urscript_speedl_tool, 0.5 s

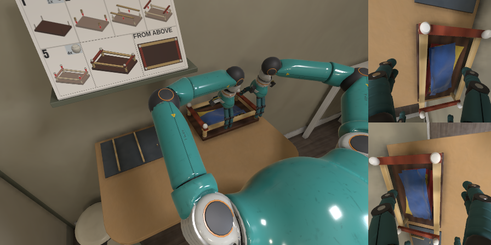R 312 582 731, -9 97 23, 40 24 -88, 126, tips 0 -76 145, 12 74 146, -12 74 146. L 153 579 658, -9 97 23, -40 -24 88, 126, tips 0 75 145, 12 -74 147, -12 -73 147. Base. Camera 719, -2 69 72, 100 3 0

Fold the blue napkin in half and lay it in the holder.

speedl(in_tool([0.011, 0.047, -0.041, 0.00, 0.00, 0.00]), a=5) # right
rq_move(0) # right
set_thumb([0.000, 0.000, 0.000]) # right
set_index([0.000, 0.000, 0.000]) # right
set_middle([0.000, 0.000, 0.000]) # right
speedl(in_tool([0.007, -0.049, -0.042, 0.00, 0.00, 0.00]), a=5) # left
rq_move(1) # left
set_thumb([0.000, 0.000, 0.000]) # left
set_index([0.000, 0.000, 0.000]) # left
set_middle([0.000, 0.000, 0.000]) # left
set_base([0.000, 0.000, 0.000])
